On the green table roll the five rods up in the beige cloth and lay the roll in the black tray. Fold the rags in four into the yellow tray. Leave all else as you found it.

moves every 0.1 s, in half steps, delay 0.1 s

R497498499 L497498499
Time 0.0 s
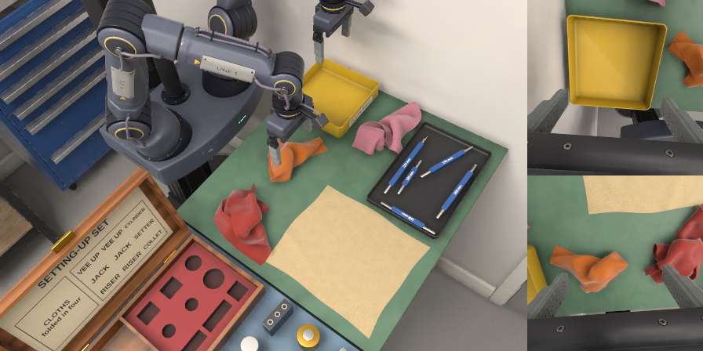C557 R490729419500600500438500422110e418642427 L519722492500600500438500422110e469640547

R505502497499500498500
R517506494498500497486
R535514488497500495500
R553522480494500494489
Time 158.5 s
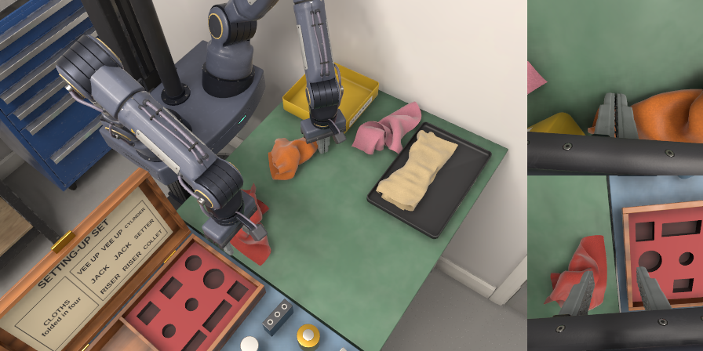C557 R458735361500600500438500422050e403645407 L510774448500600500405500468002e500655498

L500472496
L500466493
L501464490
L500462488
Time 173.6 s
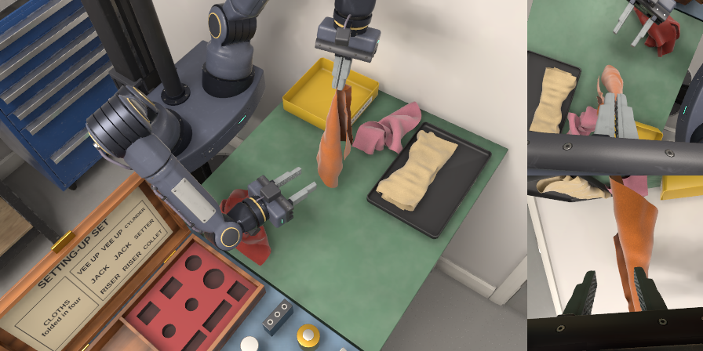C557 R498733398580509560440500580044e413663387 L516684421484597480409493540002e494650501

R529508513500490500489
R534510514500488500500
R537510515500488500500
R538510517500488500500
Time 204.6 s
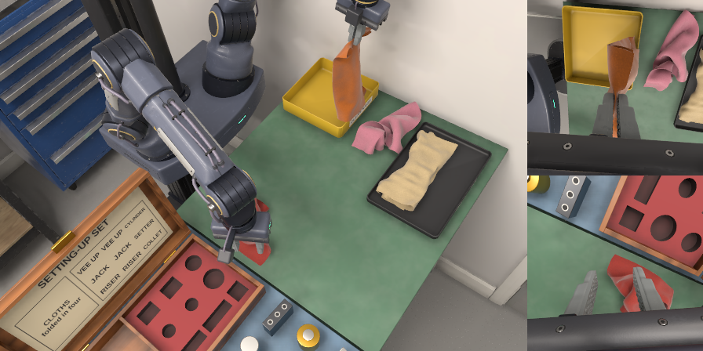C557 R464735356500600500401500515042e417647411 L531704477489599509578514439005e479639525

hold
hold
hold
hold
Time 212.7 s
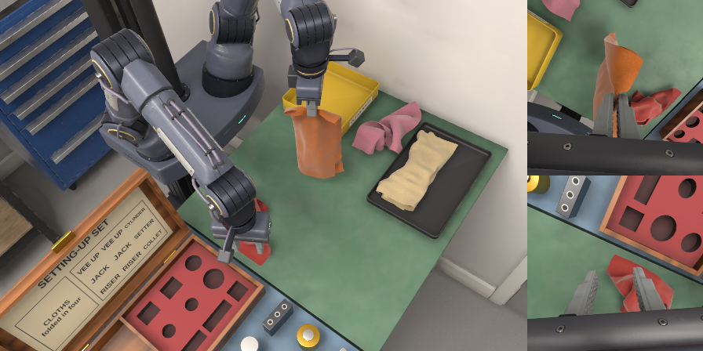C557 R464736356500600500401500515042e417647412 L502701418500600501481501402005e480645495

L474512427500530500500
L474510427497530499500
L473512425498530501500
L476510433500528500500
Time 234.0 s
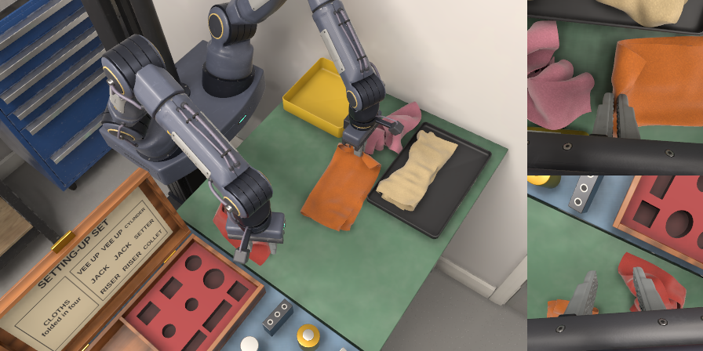C557 R471738357500600500401500515042e421649410 L534765437500600501438501421004e503660493

L488480488
L487476482
L484474477
L480474475
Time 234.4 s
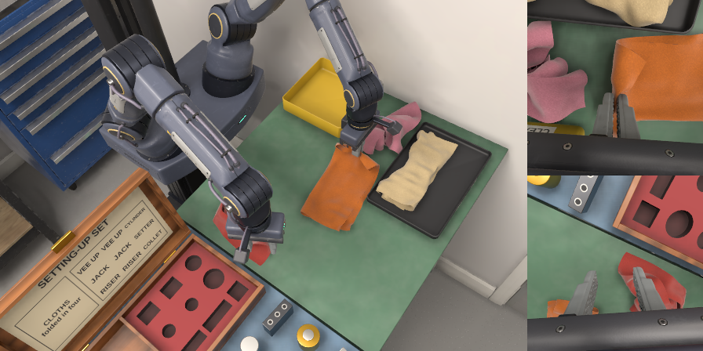C557 R471738357500600500401500515042e421649410 L532762434500600500438501421004e502659492

L478476471498498501500
L477478470500494500500
L478482467500492500500
L477484465500492500500
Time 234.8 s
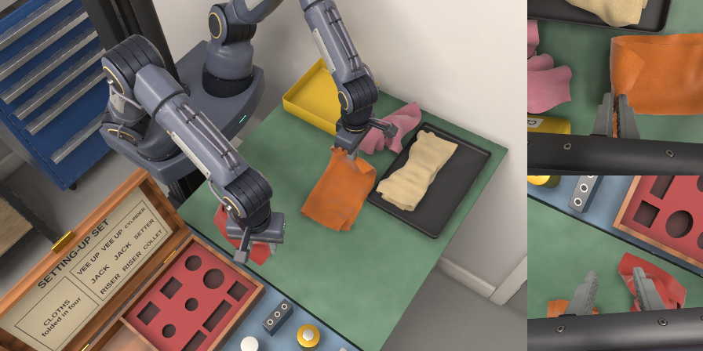C557 R471738357500600500401500515042e421649410 L527757428500600500441500420004e499658490

L476488463498492501500
L474494464500492500500
L473500463500492500500
L476504463499492498500
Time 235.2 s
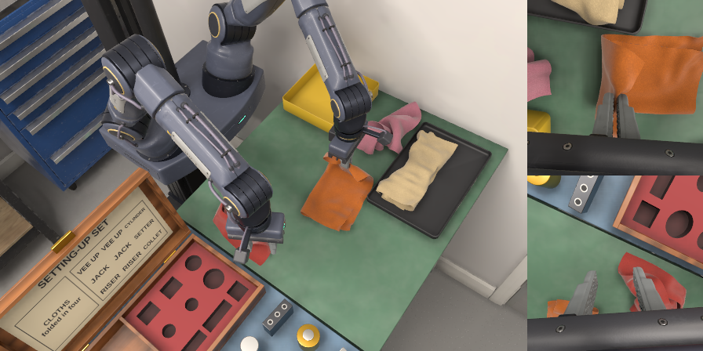C557 R471738357500600500401500515042e421649410 L522756419500600501446500416004e496660484

L476508463497492499500
L476510463498494501500
L475514466500494500500
L477516470
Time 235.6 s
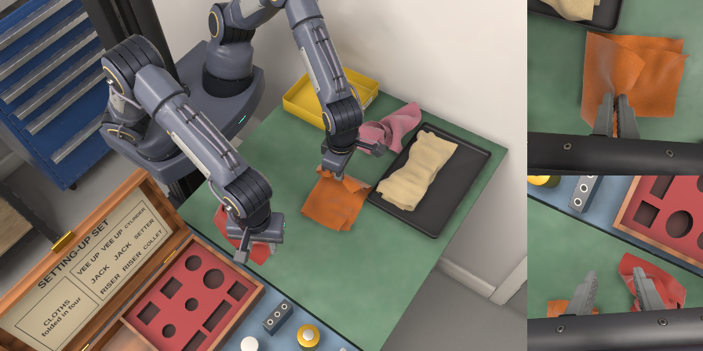C557 R471738357500600500401500515042e421649410 L517758412500600500450500413004e494663477

L480516475499496498500
L483518475498496501500
L484522477498496501500
L484522477500498500500
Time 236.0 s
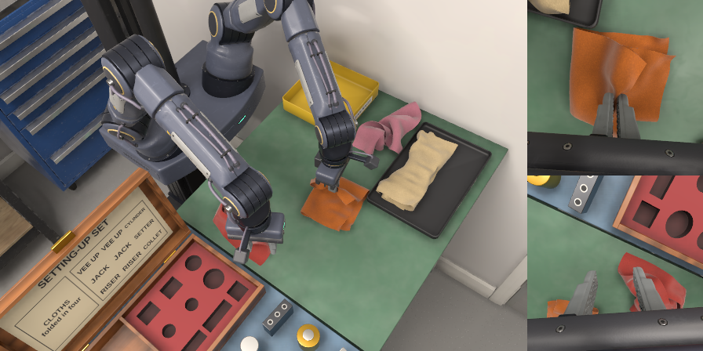C557 R471738357500600500401500515042e421649410 L513762406500600500453500412004e492666472

L485520479499498498500
L486520480500498500500
L488520484
L490520487500498500500
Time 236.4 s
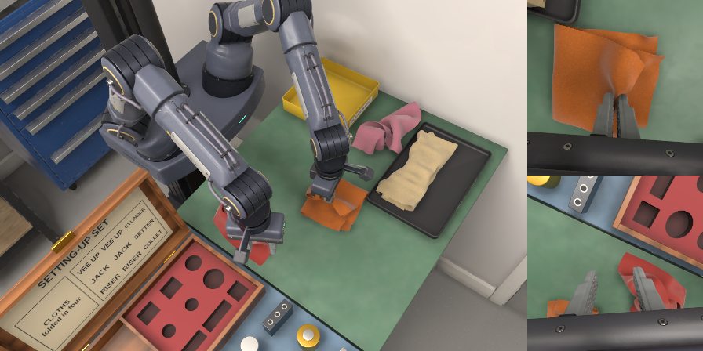C557 R471738357500600500401500515042e421649410 L511766402500600500454500411004e491669469

L492518491
L495514491
L497510495
L496508498
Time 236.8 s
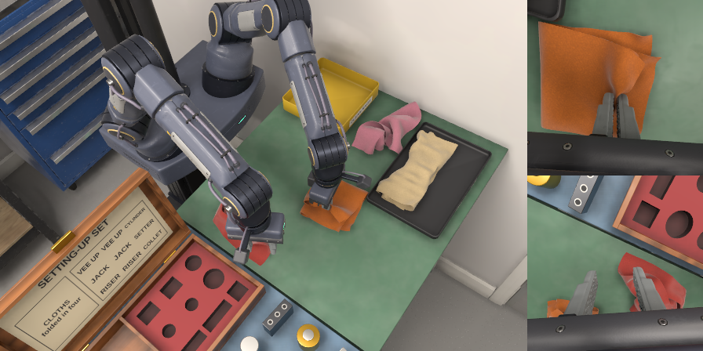C557 R471738357500600500401500515042e421649410 L509770399500600500454500411004e490673465

hold
hold
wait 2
L500502500
L499504498
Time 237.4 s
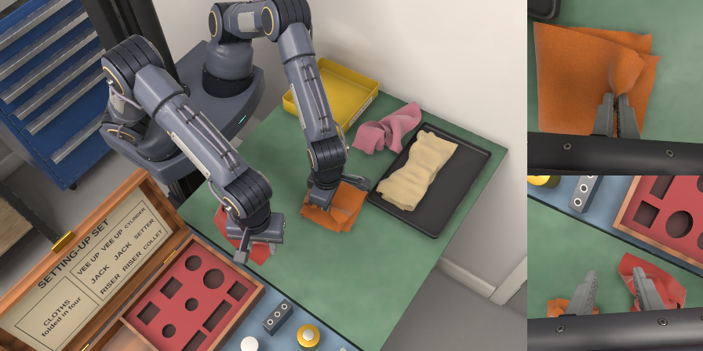C557 R471738357500600500401500515042e421649410 L509771399500600500454500411004e490673465

L499508498
L498508497500500500510
L498508497500500500503
L497504495500500500510
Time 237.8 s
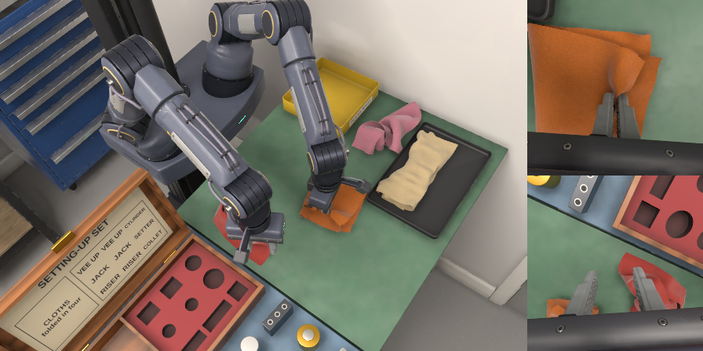C557 R471738357500600500401500515042e421649410 L509772398500600500454500411004e490674464

L497502495
L496500493500500500518
L494498494
L494498494500500500513
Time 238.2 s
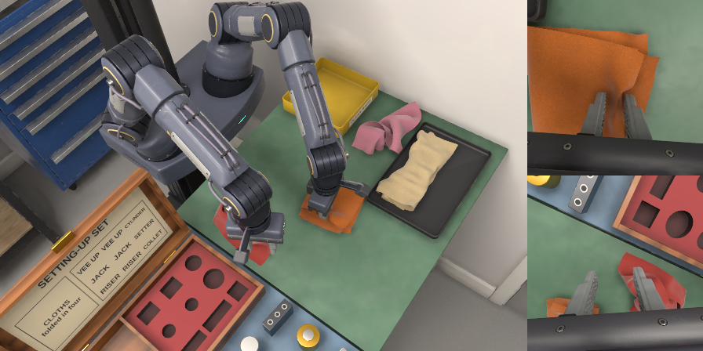C557 R471738357500600500401500515042e421649410 L508773396500600501454501411024e490676462

L494498494
L494500494
L494498494
L495496496497500499512
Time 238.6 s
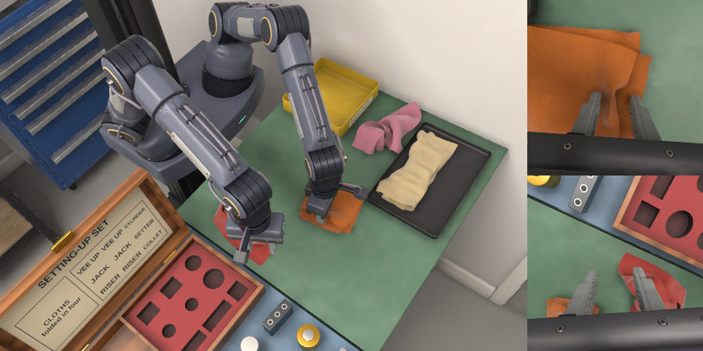C557 R471738357500600500401500515042e421649410 L507773395500600501454501411034e489677461

L498490497
L499484498
L500478500
L499474503
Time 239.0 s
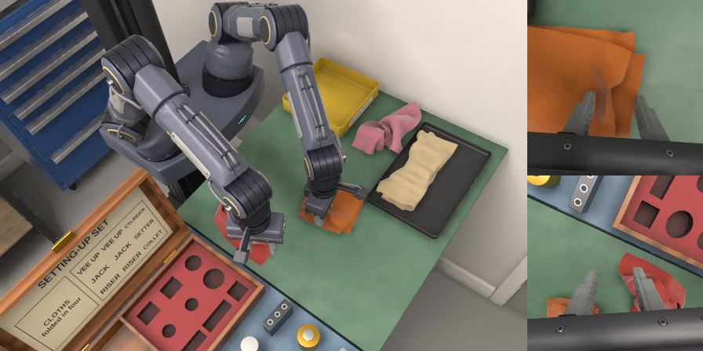C557 R471738357500600500401500515042e421649410 L507771394500600500454500411046e489676462

L498476504
L498482504
L498490501
hold
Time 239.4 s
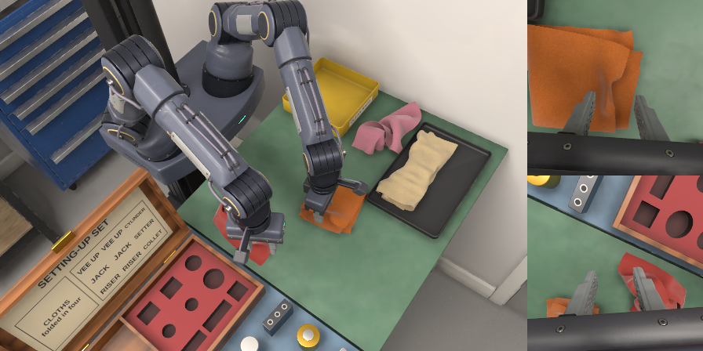C557 R471738357500600500401500515042e421649410 L507767394500600500454500411046e488674463

hold
L499498503
hold
hold
L500498504
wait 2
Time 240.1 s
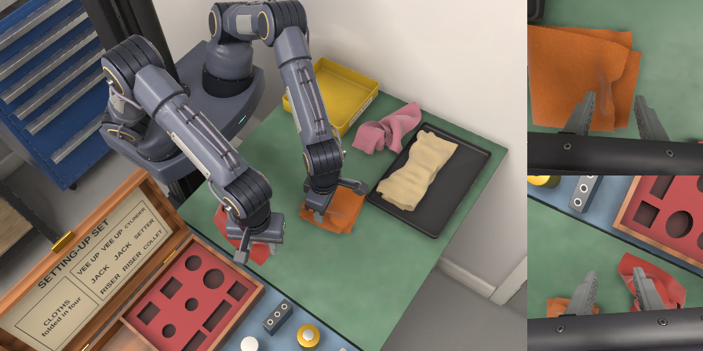C557 R471738357500600500401500515042e421649410 L507767394500600500454500411046e488674463

hold
L502504499502500499500
L503510498503502498500
L505518497508502498500
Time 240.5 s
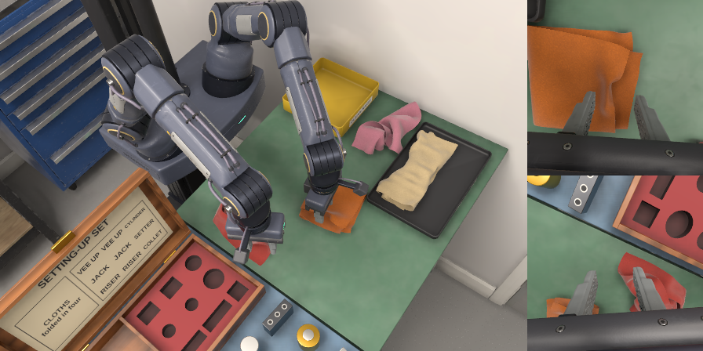C557 R471738357500600500401500515042e421649410 L507767394501600501454501411046e488674463

L506520494507502496510
L504518495505502497500
L503514498503502498500
L503510501
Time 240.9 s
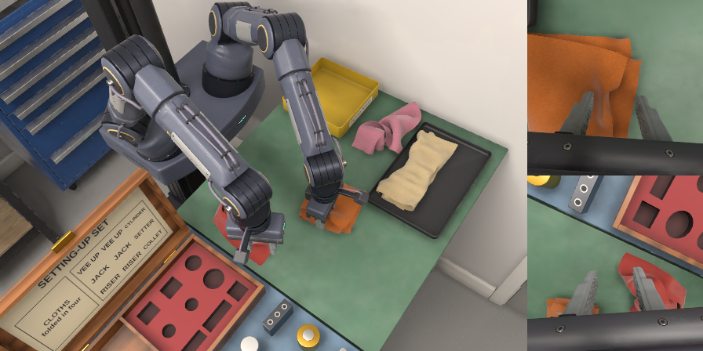C557 R471738357500600500401500515042e421649410 L508772392503600505453506412056e487680458

L501510502
L499508503
L499508503
L499506503
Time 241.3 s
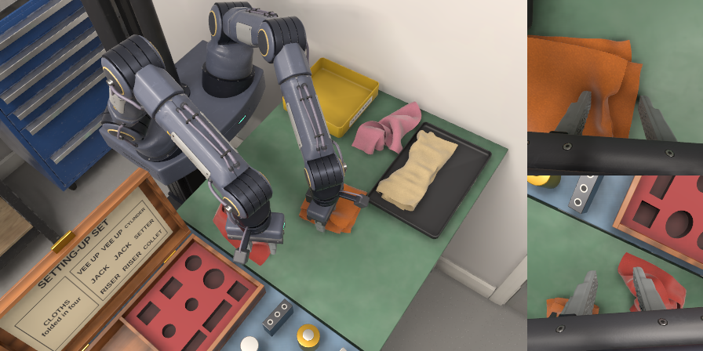C557 R471738357500600500401500515042e421649410 L509774392503600506453506412056e487681458

L498506501
L499506503
L499504503
hold
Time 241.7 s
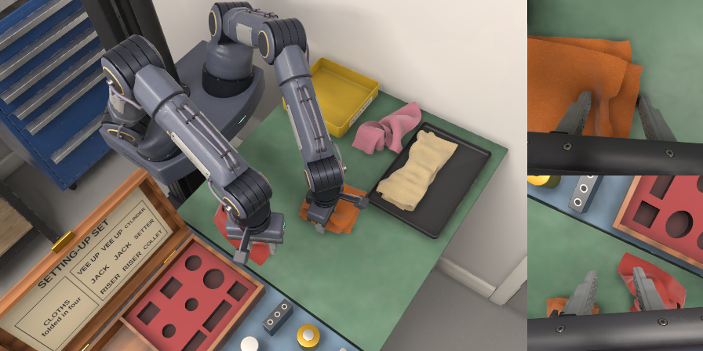C557 R471738357500600500401500515042e421649410 L509775392503600505453506412056e488682457

hold
L499500503500500500494
hold
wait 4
L498500501500500500493
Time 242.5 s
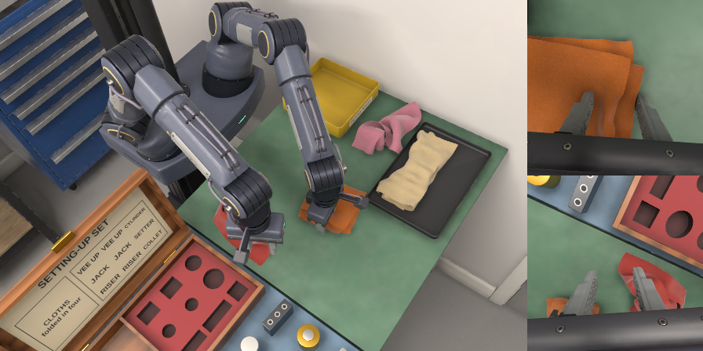C557 R471738357500600500401500515042e421649410 L509775392503600506453506412050e488682457

hold
hold
L499500503
L499500503500500500495
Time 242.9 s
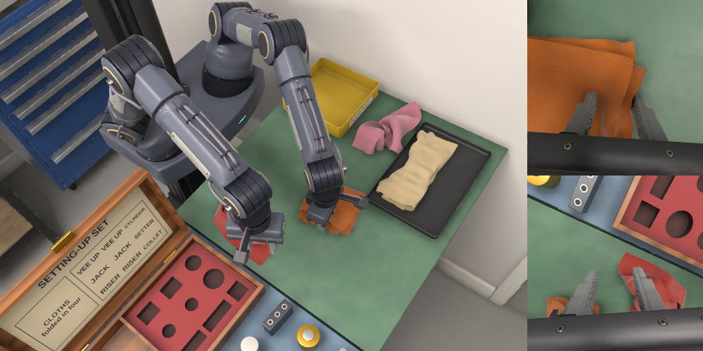C557 R471738357500600500401500515042e421649410 L509775392503600506453507412043e487682457

hold
hold
hold
L499500503498500501494
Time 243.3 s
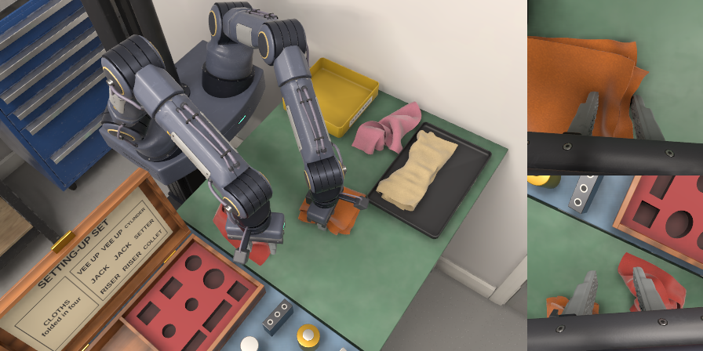C557 R471738357500600500401500515042e421649410 L509775392503600506453507412039e487682457

hold
hold
hold
L498500501500500500494
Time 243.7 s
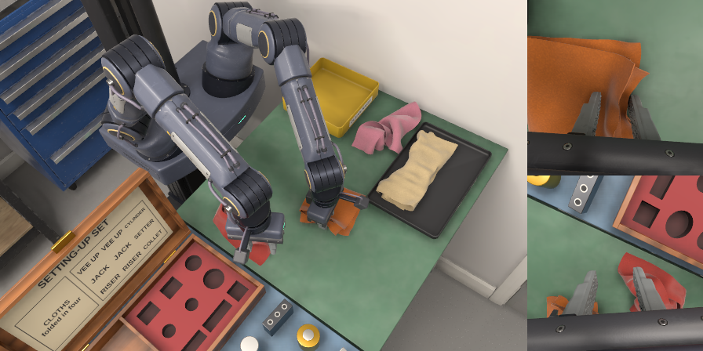C557 R471738357500600500401500515042e421649410 L509775392503600506453506412033e488682457

hold
hold
hold
L499500503500500500494
